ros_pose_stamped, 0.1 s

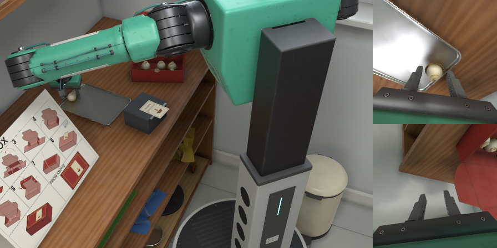R 601 -82 976, 75 10 -65, -10 99 4, 38. L 551 506 852, 25 -10 -96, 39 92 0, 52. Base. Camera -883 567 1999, 68 -25 -69, -35 -94 -1
right_pose: {position: {x: 0.6015, y: -0.0818, z: 0.9757}, orientation: {x: -0.038, y: 0.909, z: 0.037, w: 0.414}}
right_gripper: {position: 0.0383}
left_pose: {position: {x: 0.5512, y: 0.5061, z: 0.8521}, orientation: {x: 0.197, y: 0.971, z: -0.025, w: 0.132}}
left_gripper: {position: 0.0524}
base: {forward: 0.0000, left: 0.0000, turn_left: 0.000}

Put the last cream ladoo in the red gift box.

right_pose: {position: {x: 0.6011, y: -0.0818, z: 0.9760}, orientation: {x: -0.038, y: 0.909, z: 0.037, w: 0.414}}
left_pose: {position: {x: 0.5527, y: 0.5055, z: 0.8446}, orientation: {x: 0.197, y: 0.971, z: -0.024, w: 0.133}}
